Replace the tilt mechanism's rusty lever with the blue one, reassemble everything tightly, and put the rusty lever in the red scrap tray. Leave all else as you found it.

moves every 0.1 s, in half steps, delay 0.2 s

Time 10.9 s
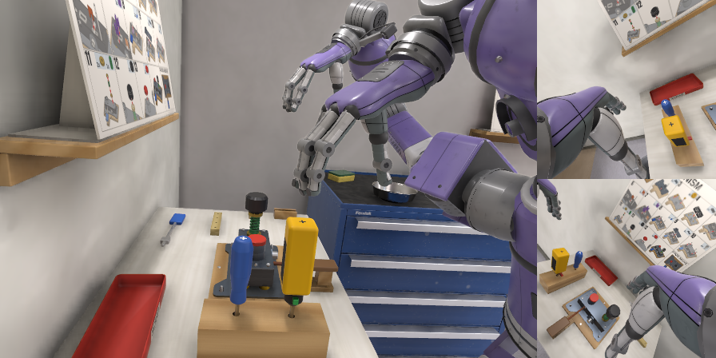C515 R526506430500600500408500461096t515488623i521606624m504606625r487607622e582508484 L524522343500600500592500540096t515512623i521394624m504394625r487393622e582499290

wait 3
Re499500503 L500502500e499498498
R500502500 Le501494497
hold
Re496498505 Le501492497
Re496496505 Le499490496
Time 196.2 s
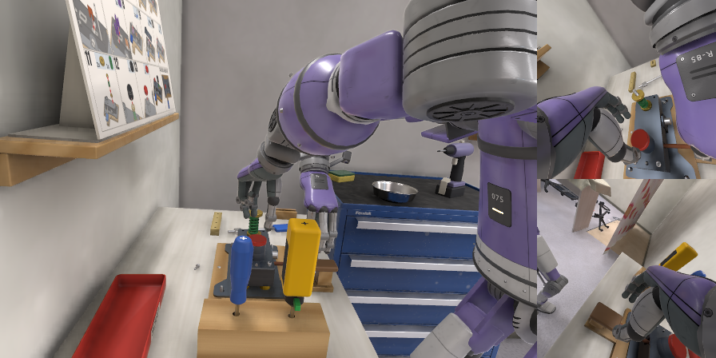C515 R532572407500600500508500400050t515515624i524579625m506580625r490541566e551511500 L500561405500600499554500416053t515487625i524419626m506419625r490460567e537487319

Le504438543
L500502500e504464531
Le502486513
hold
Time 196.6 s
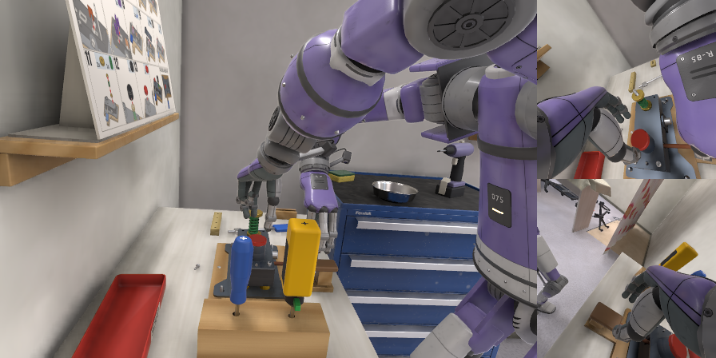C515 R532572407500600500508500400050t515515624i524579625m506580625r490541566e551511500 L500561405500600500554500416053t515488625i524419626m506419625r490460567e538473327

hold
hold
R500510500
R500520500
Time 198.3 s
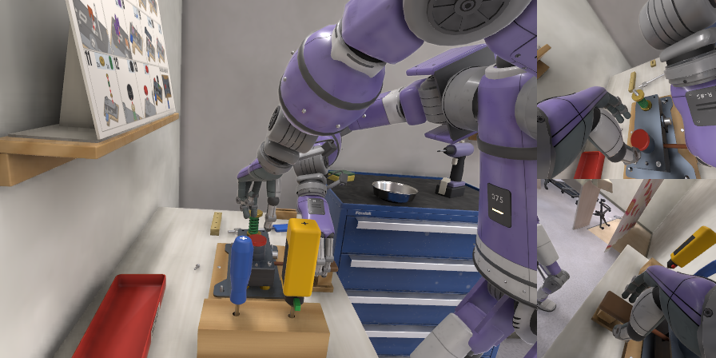C515 R532585407500600500508500400047t515516624i524578626m506578625r490541566e551517498 L500561405500600499554500416053t515488625i524419626m506419625r490460567e538471328

Rt500504500i500495500m500495500
Ri500495500m500495500
Rt500504500i500494500m500495500
Rt500501500i500499500m500500501
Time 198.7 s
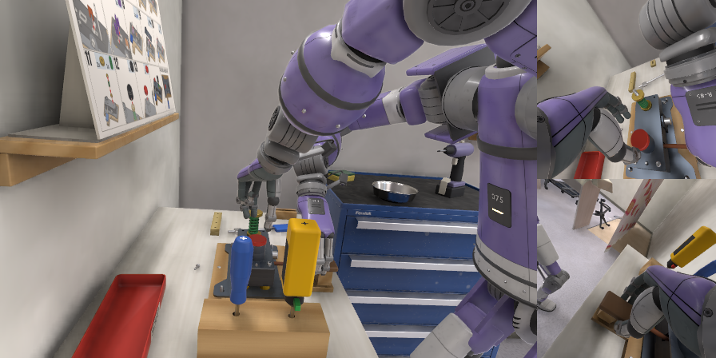C515 R532585407500600500508500400035t515522624i524572626m506572625r490541566e551517498 L500561405500600499554500416053t515488625i524419626m506419625r490460567e538471328

Rt501517496i499492498m500494498r500500498
Rt503533488i498484495m499486494r500500497
Rt505543481i497478493m499480491r500500497
Ri497478492r500500497
Rt505542481i497476492m499478491r500500497
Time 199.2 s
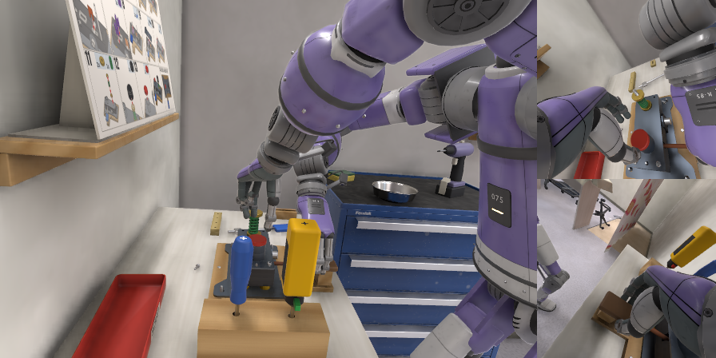C515 R532585407500600500508500400030t515524624i524569626m506570625r490541564e551517498 L500561405500600499554500416053t515488625i524419626m506419625r490460567e538471328

Rr500500497
Rr500500497
hold
Rm500479491r500501497
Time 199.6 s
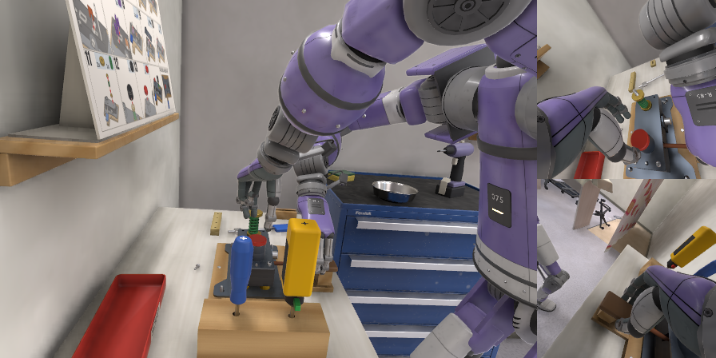C515 R532585407500600500508500400030t515525624i523569626m505569625r490541560e551517498 L500561405500600499554500416053t515488625i524419626m506419625r490460567e538471328

L500502500
L500512500
Rr500501499 L501524502e494526494
L501540502502500499500e489554483
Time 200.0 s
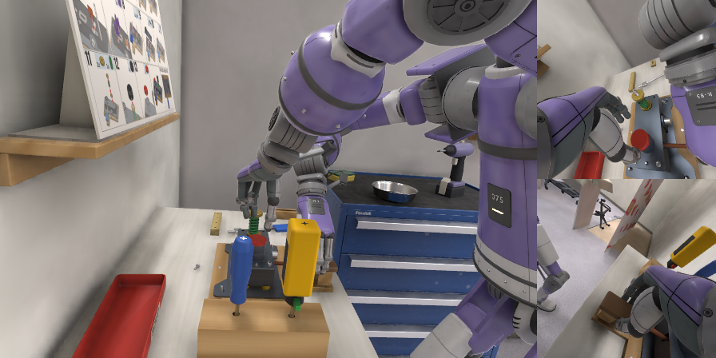C515 R532585407500600500508500400030t515525624i523569626m505569625r490542557e551517498 L500562405500600499554500416053t515488625i524419626m506419625r490460567e538471328

L501552502503500501500e489572476
L500554500e491576479
L500546500e495566484
L500536500e498552489
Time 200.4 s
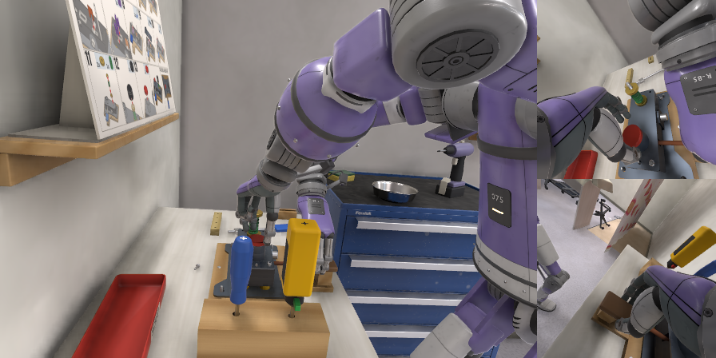C515 R532585407500600500508500400030t515525624i523569626m505569625r490543556e551517498 L500571405500600500554500416053t515488625i524419626m506419625r490460567e536481326

L500530500e498542494
L500514500
hold
hold
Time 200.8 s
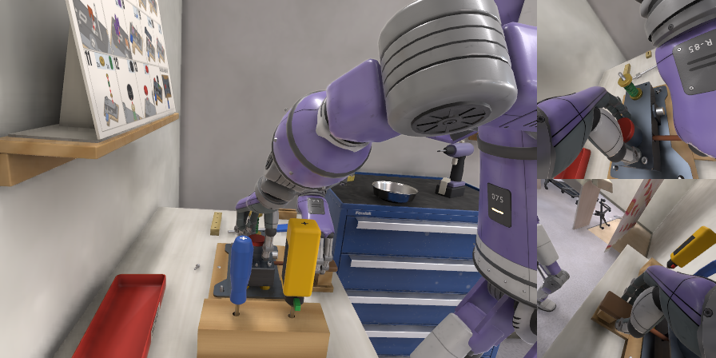C515 R532585407500600500508500400030t515525624i523569625m505569625r490543556e551516498 L500578405500600500554500416053t515488625i524419626m506419625r490460567e535492323

L500500500t500498500i500503500m500503500
Lt500496500i500505500m500505500
Lt500496500i500505500m500505500
Lt500496500i500506500m500505500
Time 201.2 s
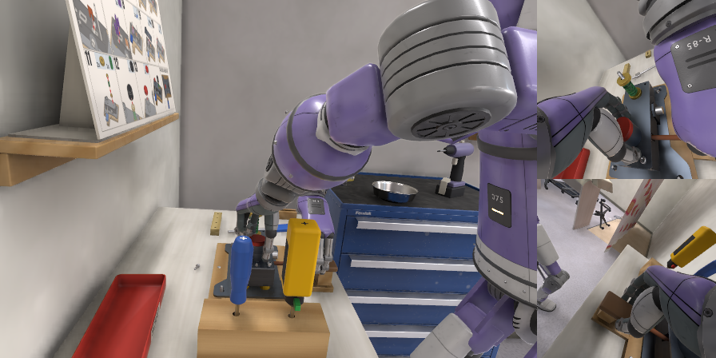C515 R532585407500600500508500400030t515525624i523569626m505569625r490543556e551517498 L500578405500600501554501416051t515487625i524421626m506420625r490460567e535493323

Lt500496500i500506500m500505500
Lt500496500i500506500m500505500
Lt500496500i500506500m500505500
Lt500495500i500506500m500505500
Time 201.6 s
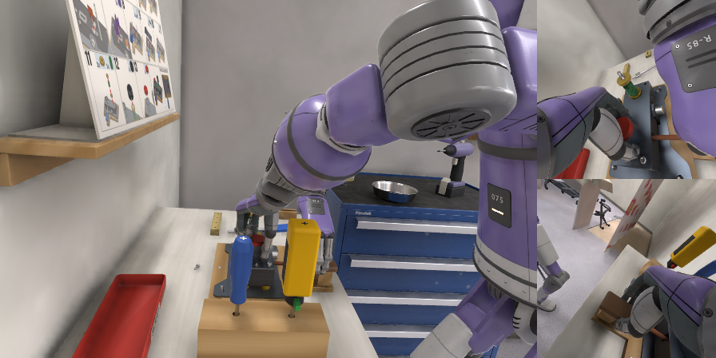C515 R532585407500600500508500400030t515525624i523569626m505569625r490543556e551517498 L500578405500600501554501416039t515482625i524428626m506427625r490460567e535493323

Lt500495500i500502500m500505500
Lt500496499i500503499m500501499r500500499
Rt504542481r500501499 Lt501489498i499507498m500504498r500500497
Lt501482496i499510497m500507497
Lt501481495i499511497m500509497r500500497
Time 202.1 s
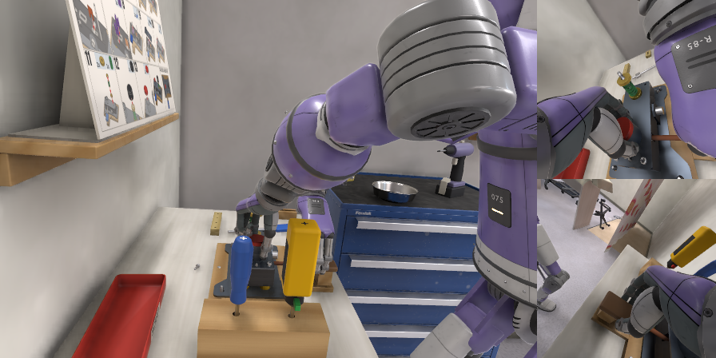C515 R532585407500600500508500400030t515525624i523569626m505569625r490543556e551517498 L500578405500600501554501416033t515479625i524431626m506431626r490460566e535493323

Lt501481495i499512497m500510497r500500497
Lt500484496i498510498m500508498r500500497
Lt500482496i498511498m499509498r500500497
Lt501481495i498511497m499509497r500500497
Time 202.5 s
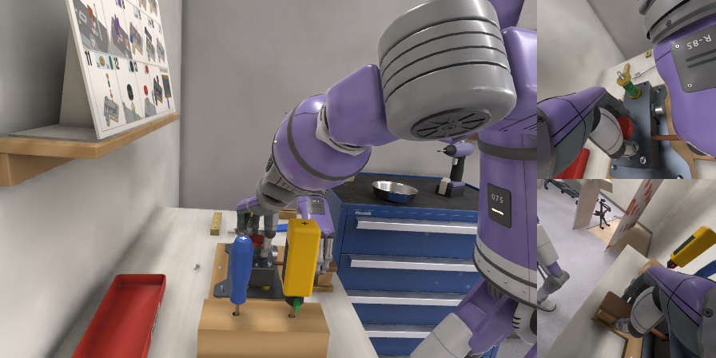C515 R532585407500600500508500400030t514525624i523569626m505569625r490543555e551517498 L500578405500600500554501416030t516477624i525433625m507431625r490460562e535493323

Lt501484496i499510497m500508497
Lt500487497i499508498m500506498r500499497
hold
hold
